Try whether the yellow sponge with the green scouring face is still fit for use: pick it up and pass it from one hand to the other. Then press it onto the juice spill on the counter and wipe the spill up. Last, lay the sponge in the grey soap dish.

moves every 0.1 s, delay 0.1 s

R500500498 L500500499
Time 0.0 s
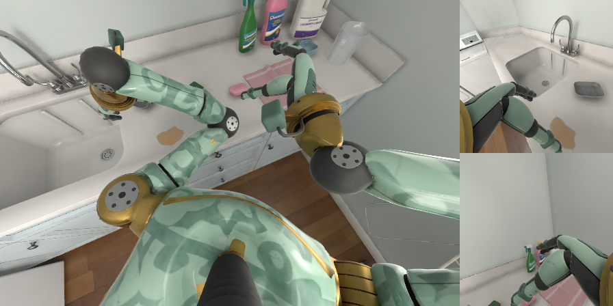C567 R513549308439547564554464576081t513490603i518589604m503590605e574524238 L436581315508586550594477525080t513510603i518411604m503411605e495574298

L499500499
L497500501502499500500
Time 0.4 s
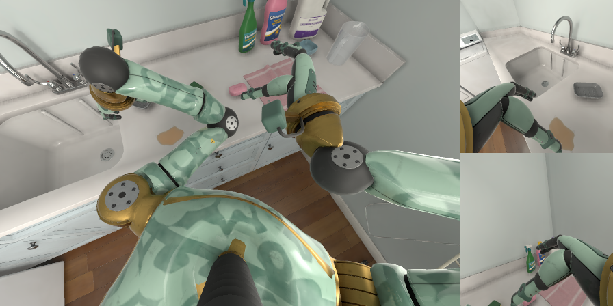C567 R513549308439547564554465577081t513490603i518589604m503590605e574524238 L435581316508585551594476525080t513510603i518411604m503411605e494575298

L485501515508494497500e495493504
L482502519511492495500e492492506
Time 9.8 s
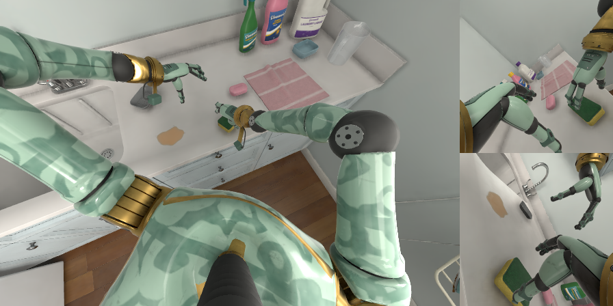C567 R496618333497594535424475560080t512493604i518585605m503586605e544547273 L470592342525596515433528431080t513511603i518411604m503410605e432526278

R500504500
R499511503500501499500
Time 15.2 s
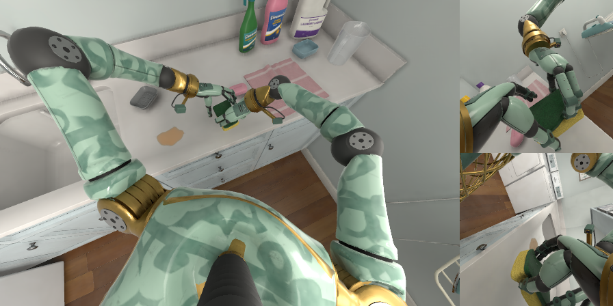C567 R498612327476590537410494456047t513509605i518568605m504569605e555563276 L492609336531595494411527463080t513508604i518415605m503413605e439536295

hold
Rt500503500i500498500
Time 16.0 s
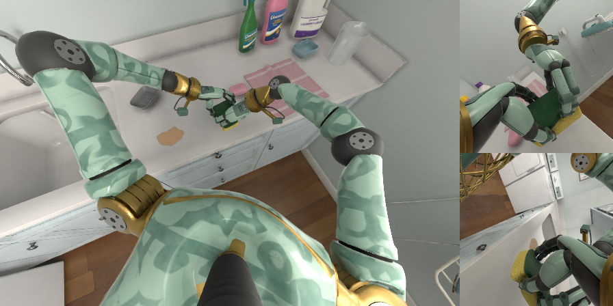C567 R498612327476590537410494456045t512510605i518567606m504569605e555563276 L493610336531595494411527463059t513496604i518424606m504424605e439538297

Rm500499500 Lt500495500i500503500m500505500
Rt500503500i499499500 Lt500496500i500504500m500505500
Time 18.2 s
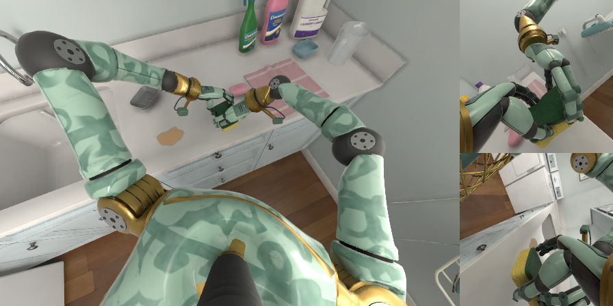C567 R498611326476590537410494456077t513495604i518585605m503584605e556563276 L493610336531595494411527463046t512490605i518431605m504431605e439538296

R513474484 Li500504500
R520471480 L499500498t500493499
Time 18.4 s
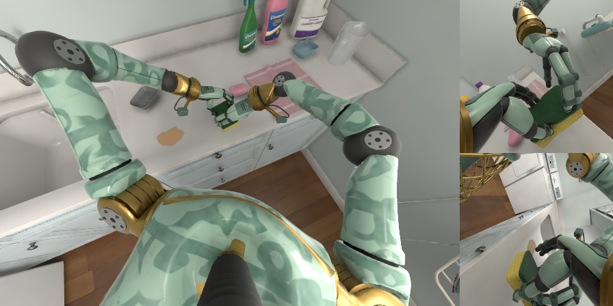C567 R500606324476590537410494456077t513494604i518584605m503584605e558559275 L493610336531595494411527463045t513489605i518432605m504431606e439538296

R529477479 L494501498499497500500t500494499
R534486480 L487503498498492500500t500496500i500502500
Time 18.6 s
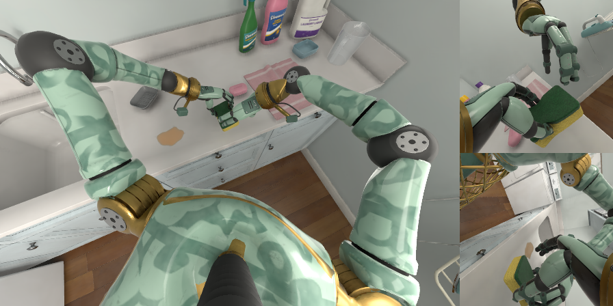C567 R507599319476590538410494457076t513495604i518584605m503584605e567552270 L492610336531595494412527461043t513488605i518432606m504432606e438538296

R529492484 L479505498498488500500t500497500i500501500
R521495488 L473507498497486500500e484502493
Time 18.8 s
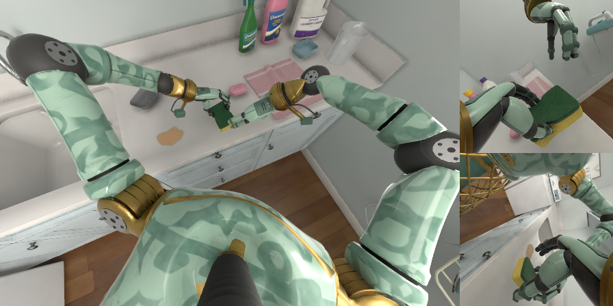C567 R513597316476589538410494457076t513495604i518584605m503584605e573551267 L487611336532595495416526453045t513489605i518432606m504432606e433539295

R510497493 L469508498496484501500t500497500
R503499497 L469508498496483501500i500501500
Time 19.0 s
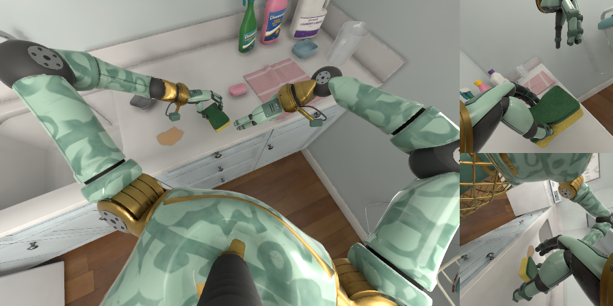C567 R516597315476589537410494456076t513495604i518584605m503584605e574550266 L482613336533594496420525445045t513490605i518432606m504432606e431539294

L469508498496483501500
L469508497496483501500
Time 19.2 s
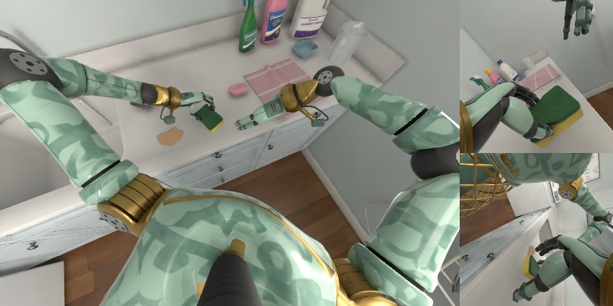C567 R516597315476590537410494456076t513495604i518584605m503584605e575550265 L474615336533594498430523432046t513490605i518431606m504432606e425540289

L470507497496483501500t500495499i500502499
L470507497496484501500t500493499i500503499m500503499
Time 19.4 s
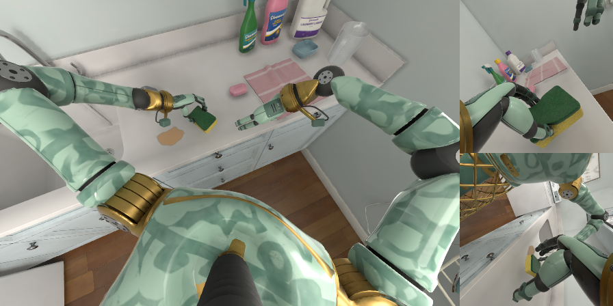C567 R517597315476590537410494456076t513495604i518584605m503584605e575550265 L469617335533594499437521425046t513490605i518431606m504432606e423541287

L470508497496484500500
L470508497496483500500i500503500e493502492
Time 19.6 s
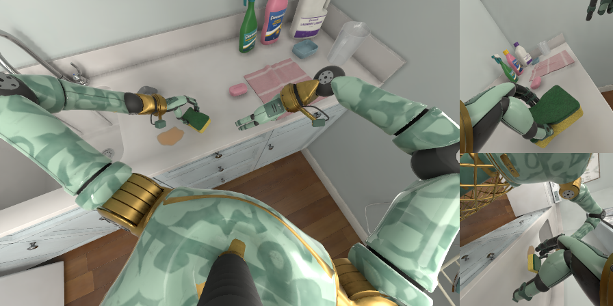C567 R517597315476590537410494456076t513495604i518584605m503584605e575550265 L462618335533594500447518417045t513489604i518432605m504432605e419542284

L469508497496483501500t500495500m500502500e499498496
L470508498496483501500t500496500i500501500e501497498
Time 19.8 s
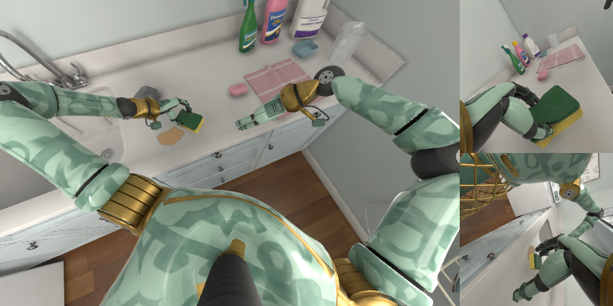C567 R517596315476590537410494456076t513495604i518584605m503584605e575550265 L455620335533594501458516411044t513489604i518432605m504432605e417542282

L471507498496484501500t500497500e502497501
L474506497496486501500e505496503
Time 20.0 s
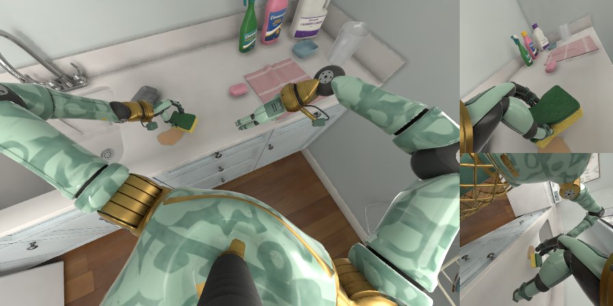C567 R517596315476590537410494456076t513495604i518584605m503584605e575550265 L448622335533594502470513406045t513490605i518432605m504432606e417541281

L480505497497489501500t500497500m500502500e505498504
L486504498498492501500e503499504
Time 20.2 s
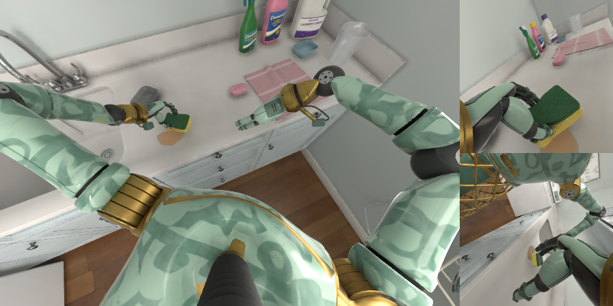C567 R517597315476590537410494456076t513495604i518584605m503584605e575550265 L443623335533595503479510403046t512490605i518431605m504432606e418540281

L493502498e502500504
L499500498t500495499e501501503
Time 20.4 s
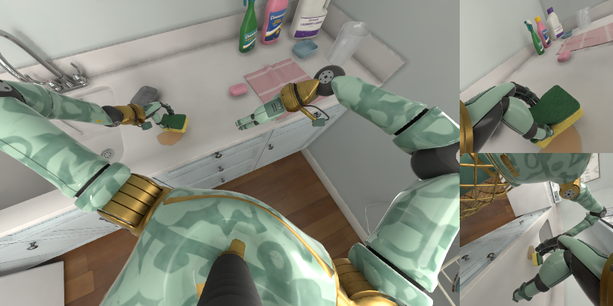C567 R517597315476590537410494456076t513495604i518584605m503584605e575550265 L440624335532595503484508402046t512491605i518431605m504431606e418540281

Lt501493499i500503500m500503499e500502502
Lt501492499i500504500
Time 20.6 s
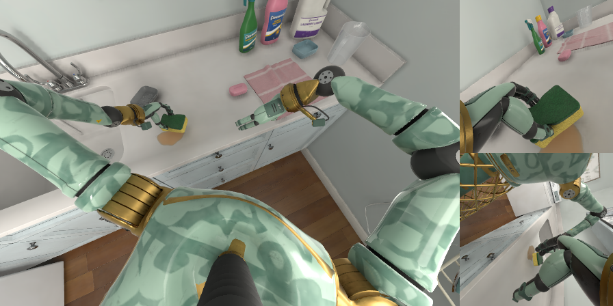C567 R517597315476590537410494456076t513495604i518584605m503584605e575550265 L440624335532595503484508402046t512490604i518431605m504431606e419540281

L501499498501499500500t500494500i500503500
Lt500496500i500502500
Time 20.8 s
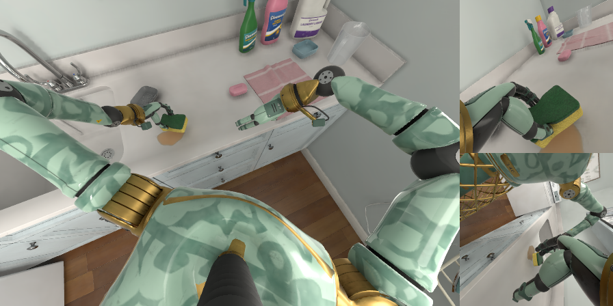C567 R517597315476590537410494456076t513495604i518584605m503584605e575550265 L440624335532595504485509402044t513489604i518432605m504432605e418540281

L501500498500500500500i500501500m500502500
L501503498t500497500
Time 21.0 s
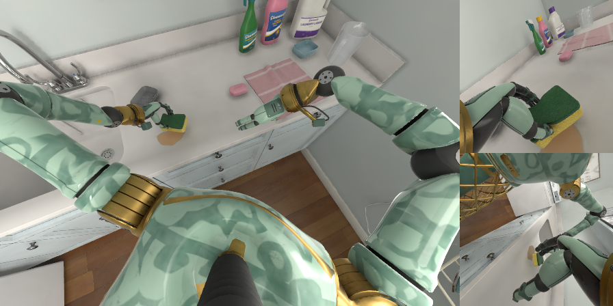C567 R517597315476590537410494456076t513495604i518584605m503584605e575550265 L440624335532595504485509402045t513489604i518432605m504432605e418540281

L501512498500501500500e500510510
L500521498500502500500i500501500e500516516
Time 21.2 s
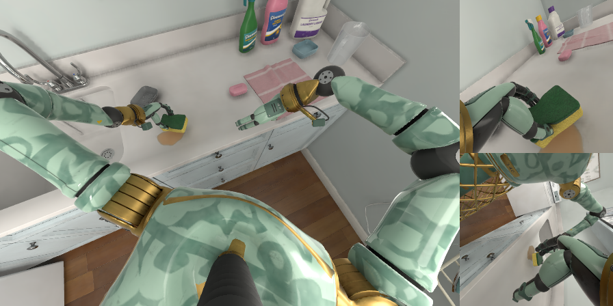C567 R517597315476590537410494456076t513495604i518584605m503584605e575550265 L440626335532595503484509402046t513490605i518432605m504432606e418541283

L500523498e500518516
L500520497501501500500e501516513
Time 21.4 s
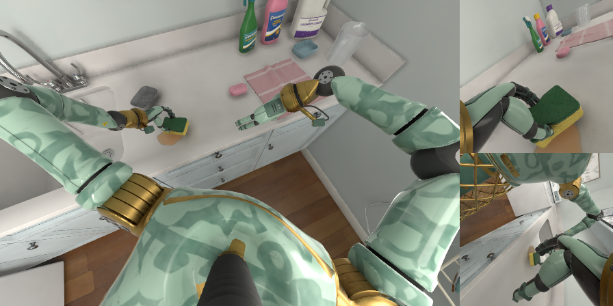C567 R517597315476590537410494456076t513495604i518584605m503584605e575550265 L440631335532595503483509402046t513490605i518431605m504432606e418543284

L500513492t500495500i500502500e503509510
L499506485t500494500i500503500e505501507
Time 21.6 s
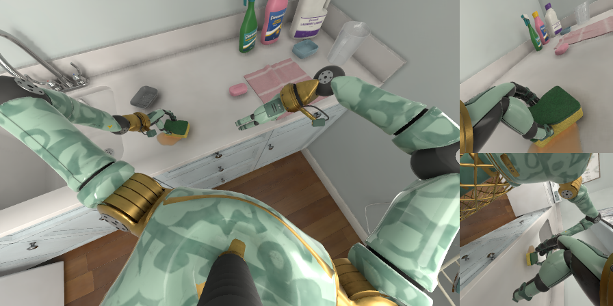C567 R517597315476590537410494456076t513495604i518584605m503584605e575550265 L439634334532595503483509402046t513490605i518431605m504432606e418546287

L498503480t500493500i500504500e504498503
L498501478e504497502
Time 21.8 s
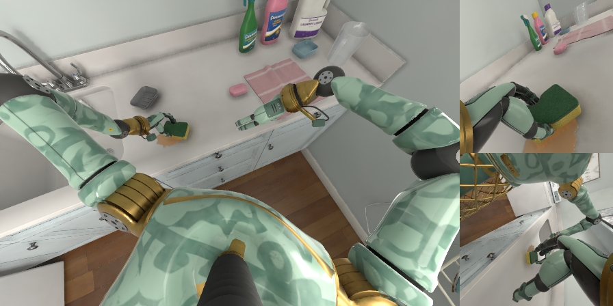C567 R517597315476590537410494456076t513495604i518584605m503584605e575550265 L439635330532595504483510402045t513488605i518430605m504431606e419546288

L497501477e505497503
L496501477t499497500
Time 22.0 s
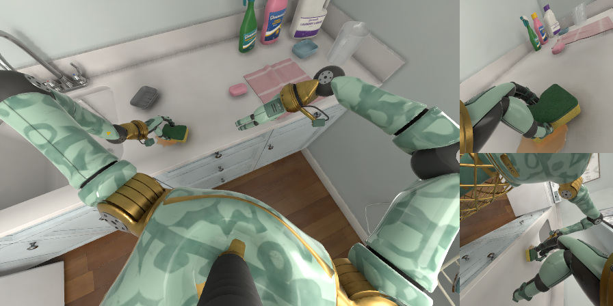C567 R516597315476590537410494456076t513495604i518584605m503584605e575550265 L438635327532595504483510402044t513487605i518431605m504431606e420545288

L494501479i500503500
L490501483t499498500
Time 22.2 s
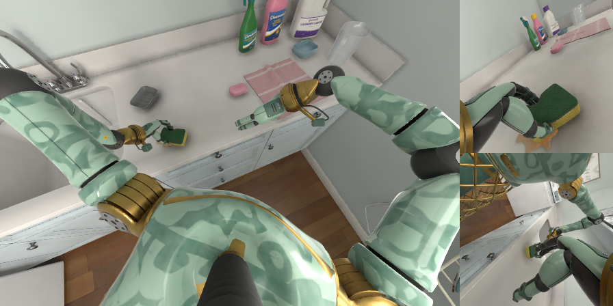C567 R516596315476590537410494456076t513495604i518584605m503584605e575550265 L437635322532595504483510402044t513488605i518431605m504431606e420544288

L485501490t499498500i500502500
L481500497
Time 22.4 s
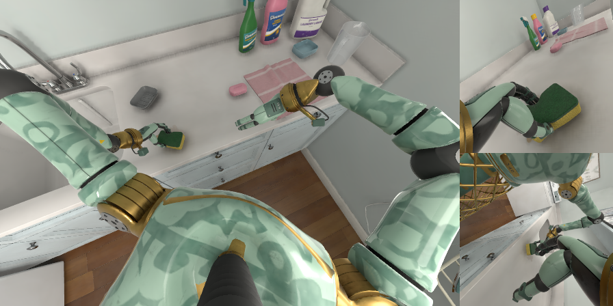C567 R516596315476590537410494456076t513495604i518584605m503584605e575550265 L434635320532595504483510402045t513488605i518431605m504431606e420544288

L480501502t499498500
L482501507t499494499i500505500m500504499
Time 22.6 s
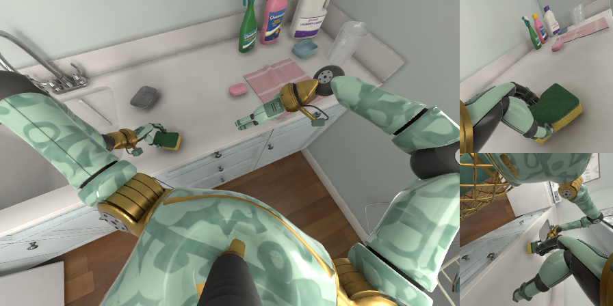C567 R516596315476590537410494456076t513495604i518584605m503584605e575550266 L430635321532595504482510402046t514489605i518430605m504431606e419545288

L490501513t499491499i500506500
L497500517t499490499
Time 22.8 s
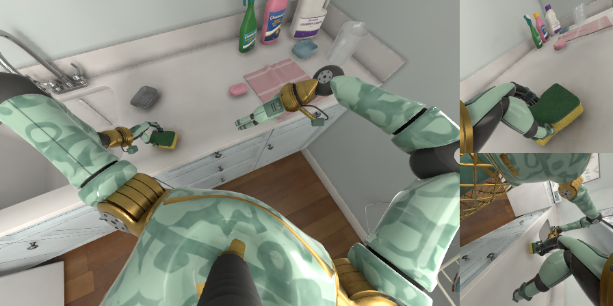C567 R516596315476590537410494456076t513495604i518584605m503584605e575550266 L427635323532595503482510402045t514490605i518431605m504432605e419546288

L502500519t499491499m500503500
L504500520t499494499i500503499
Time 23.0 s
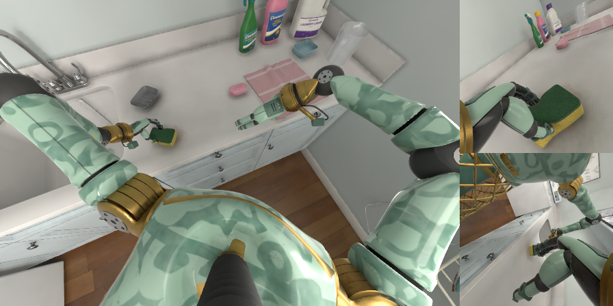C567 R516596315476590537410494456076t513495604i518584605m503584605e575550266 L427635327532595503482509402043t514488605i518433606m504433605e419547289

L504500520t499495500i500502500m500502500
L504498519t499496500i500501500
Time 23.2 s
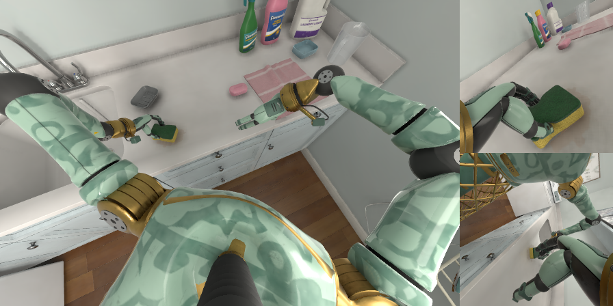C567 R517596316476590537410494456076t513495604i518584605m503584605e575551266 L428635331532595503482509402043t514489605i518433605m504433605e420548290

L503490514t499496500
R500500498 L502480508t499496500i500501500m500501500
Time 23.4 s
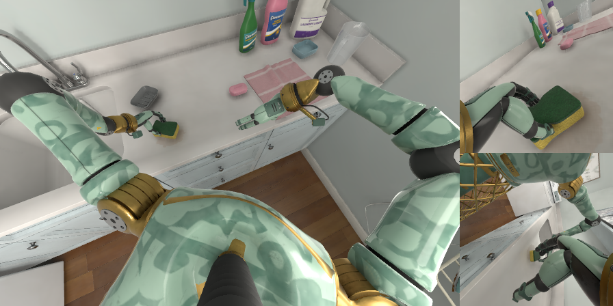C567 R517597315476590537410494456076t513495604i518584605m503584605e575551266 L428635335532595503482509402044t514490605i518433605m504433605e421548291

L501469503501498500500
L499465501500496500500i500501500
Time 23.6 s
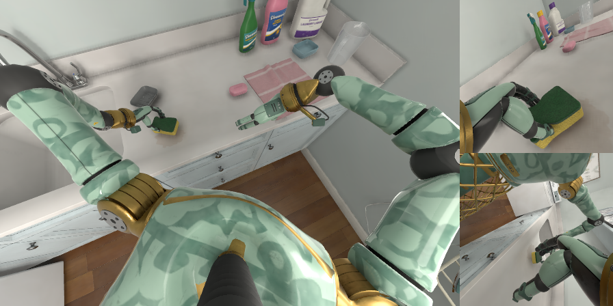C567 R517597315476590537410494456076t513495604i518584605m503584605e575550265 L428630336532595503483509402045t513490605i518432606m504432605e423545291

R501499496500500500500 L494474505500490500500
R501500497 L490485511500484500500
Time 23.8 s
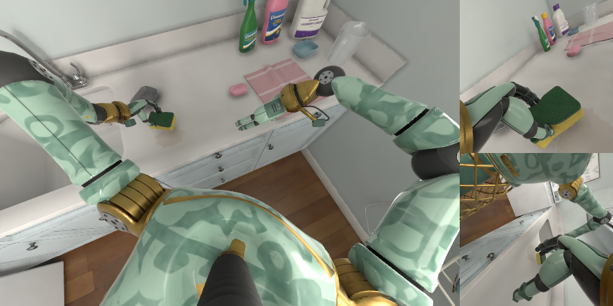C567 R517596315476590537410494456076t513495604i518584605m503584605e575550265 L427621338532595505490509401046t513491605i518432606m504432605e427538289

L488494514500482500500t500494500i500502500
L489498513500483501500t500493499i500503499m500503499e504501505
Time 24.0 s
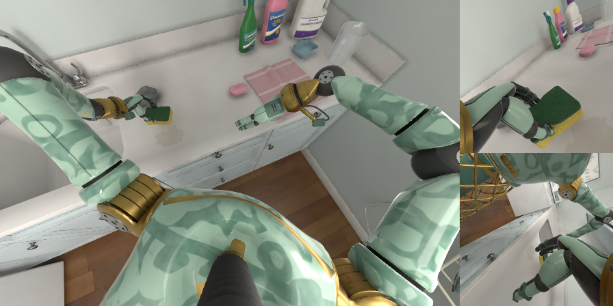C567 R517596315476590537410494456076t513495604i518584605m503584605e575550266 L425620341531595509501509400046t513491605i518432606m504432605e427537289

L491500510500487500500e504502505
L495499506501491500500i500503500
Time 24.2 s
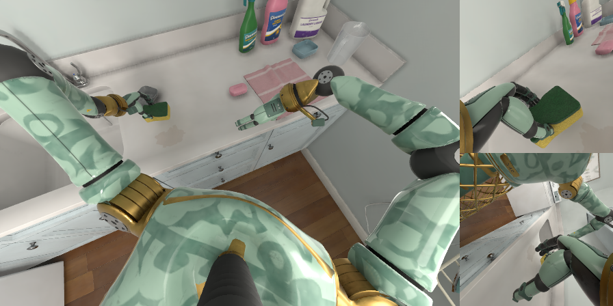C567 R517597315476590537410494456076t513495604i518584605m503584605e575550265 L422620344530595512512508401044t513489605i518432605m504432605e428537289

L498499501501495500500t500495500i500502500m500502500
Lt500496500i500501500
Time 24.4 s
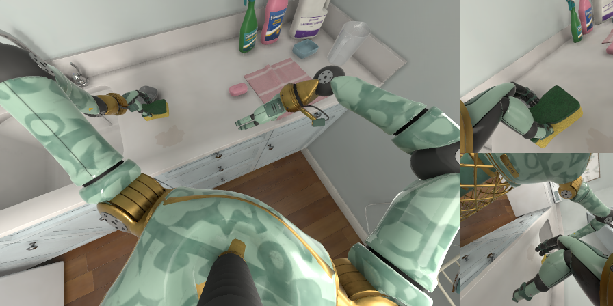C567 R517597315476590537410494456076t513495604i518584605m503584605e575550265 L421620345529595514518509402044t513489604i518432605m504433605e429537289

Lt500497500
hold
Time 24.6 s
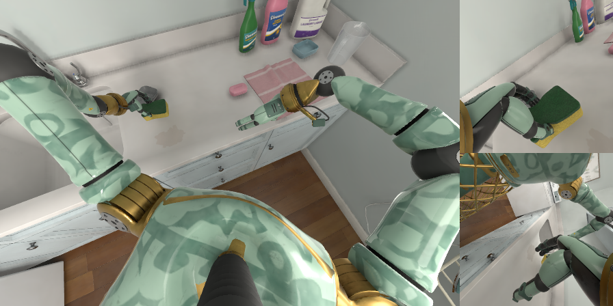C567 R517596315476590537410494456076t513495604i518584605m503584605e575550265 L421620345529595514519509402045t513489605i518432605m504432605e429537289

L500499499500499500500m500502500
L498499502500496501500t500497500
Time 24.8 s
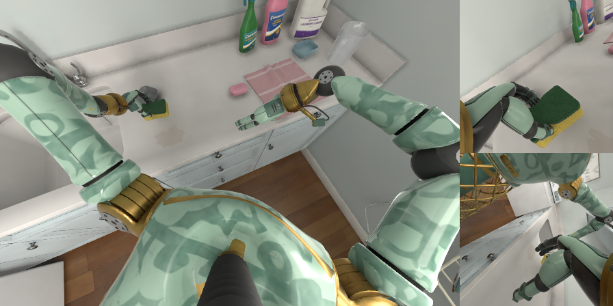C567 R517596315476590537410494456076t513495604i518584605m503584605e575550265 L421620345529595514519509402045t513490605i518432605m504432605e429537290

L495499506500492501500i500501500
L492499509500487500500
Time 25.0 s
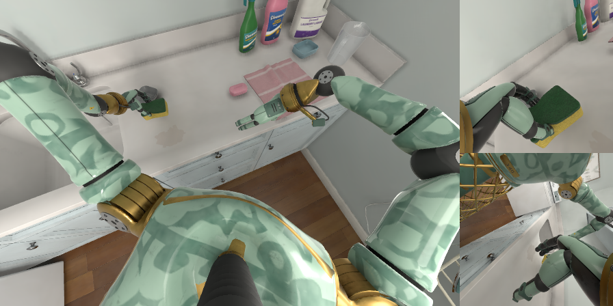C567 R517597315476590537410494456076t513495604i518584605m503584605e575550265 L420619347528595515523509403046t513490605i518432605m504432606e429537290

L490499511500484500500t500494499i500503500
L489499512500482500500t500492499i500504500m500504499
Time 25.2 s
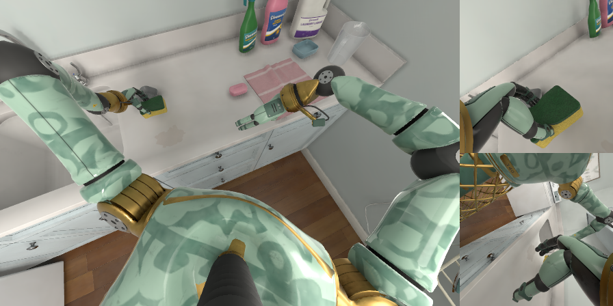C567 R517597315476590537410494456076t513495604i518584605m503584605e575550265 L418619349526595518533509406046t513491605i518431605m504432606e430537291

L488499513501481500500t500491499i500505500
L488499514501482500500t500493500i500504500
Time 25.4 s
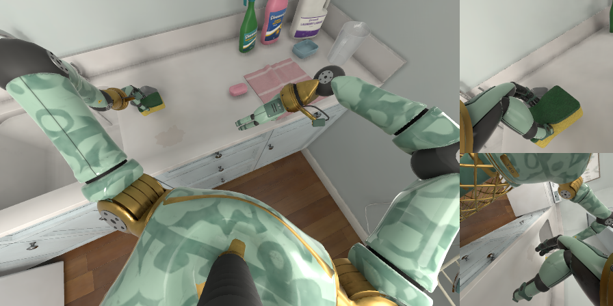C567 R517597315476590537410494456076t513495604i518584605m503584605e575550265 L415619353524595521546508412044t513489604i518432605m504432605e432538293

L488499513500482501500t500495500i500502500m500502500
L488499513500481501500t500496500
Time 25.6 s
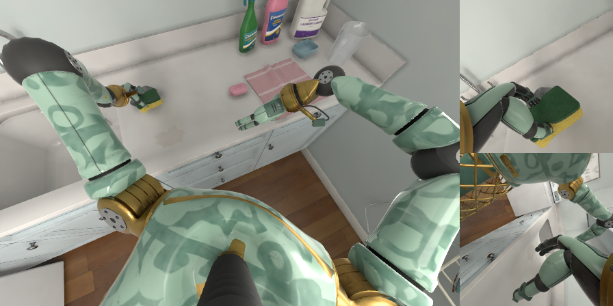C567 R517597315476590537410494456076t513495604i518584605m503584605e575550265 L411619357519595525561508421043t513488605i518433605m504433605e437540297

L488499513500481500500t500497500i500501500
L488498513501482500500
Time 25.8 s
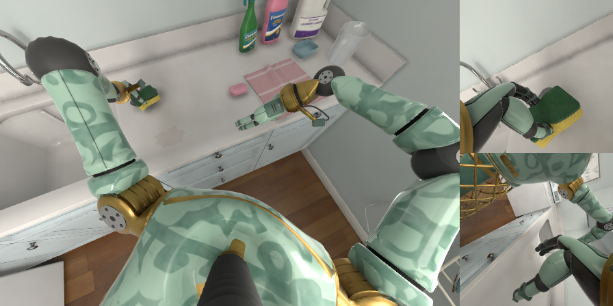C567 R517597315476590537410494456076t513495604i518584605m503584605e575550265 L408619360516595527571508430044t513489605i518432605m504432605e440541299

L488498513501482501500i500501500
L488499513500481501500t500497500
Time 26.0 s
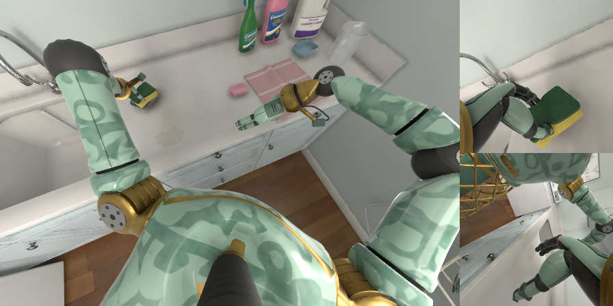C567 R517597315476590537410494456076t513495604i518584605m503584605e575550265 L405619363512595529580509441045t513490605i518432606m504432606e442544302

L489500513500482500500
L491507512500485500500i500501500m500502500
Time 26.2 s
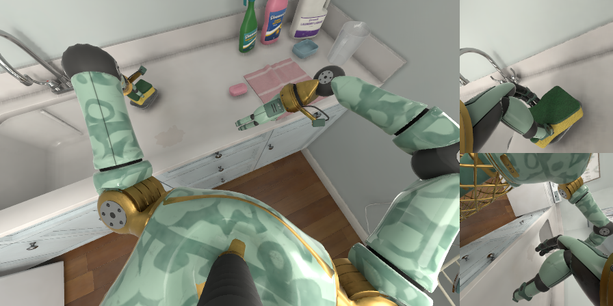C567 R517596315476590537410494456076t513495604i518584605m503584605e575550265 L403619366508595530586508450045t513490605i518432606m504432606e443546303

L493514509501488501500e497527510
L496517504501493501500t500494499i500502499e497524507
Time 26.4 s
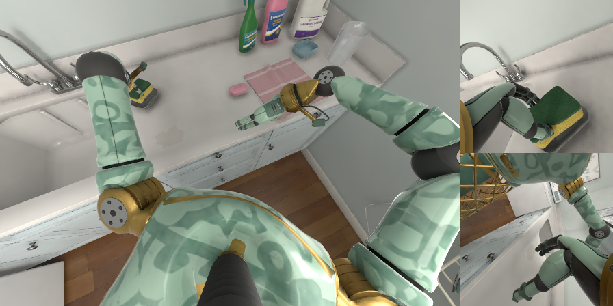C567 R516597315476590537410494456076t513495604i518584605m503584605e575550265 L401622369505595531591508459046t513490605i518431606m504432606e443550305

L499516500t500493499i500504499m500503499e499521507
L501516499t500492499m500504499e500519504
